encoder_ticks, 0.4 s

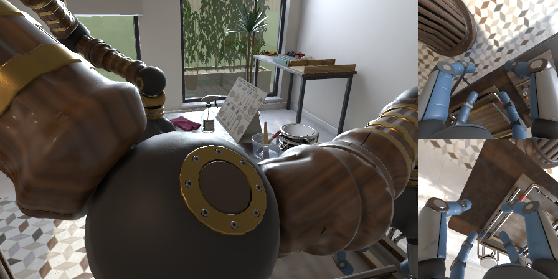R joints 38 54 -78 75 53 -91 -47, 762 -237 262, 0 0 -100, 17 99 0, 97, tips 0 -64 179, 53 0 179, 0 53 179, -53 0 179. L joints 85 60 -129 127 42 -82 -19, 397 289 202, 0 0 -100, -26 97 0, 96, tips 0 63 179, 53 0 179, 0 -53 179, -53 0 179. Torso joints 595. Base. Camera 383 -583 685, 19 90 -40, 98 -20 1
2482,2665,1157,2906,2647,1018,1514,97,0,-64,179,53,0,179,0,53,179,-53,0,179,3014,2729,575,3489,2530,1119,1835,96,0,63,179,53,0,179,0,-53,179,-53,0,179,595,0,0,2048

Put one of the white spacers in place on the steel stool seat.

2484,2668,1154,2905,2646,1020,1516,58,0,-43,178,32,0,178,0,32,178,-32,0,178,3014,2730,575,3490,2530,1119,1835,57,0,42,179,32,0,179,0,-32,179,-32,0,179,594,0,0,2048
